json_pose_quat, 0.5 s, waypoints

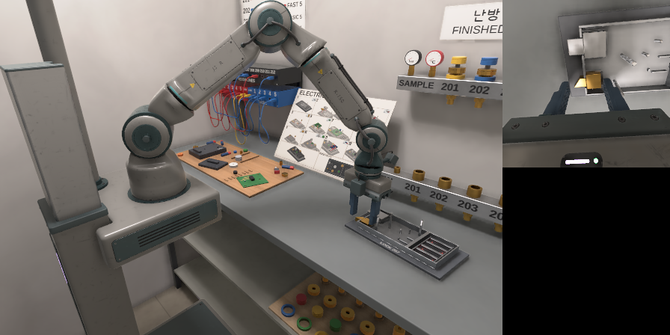R 462 -371 42, 1 0 -100, -9 -100 0, 51. Base. Camera -220 -750 511, 57 72 -40, 77 -64 -5
{"arm": {"position": [0.462, -0.371, 0.042], "rotation": [0.002, -0.999, 0.046, -0.003], "gripper": 0.051}, "base": [0.000, 0.000, 0.000]}

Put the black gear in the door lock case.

{"arm": {"position": [0.446, -0.197, 0.085], "rotation": [0.001, -0.999, 0.051, -0.004]}}
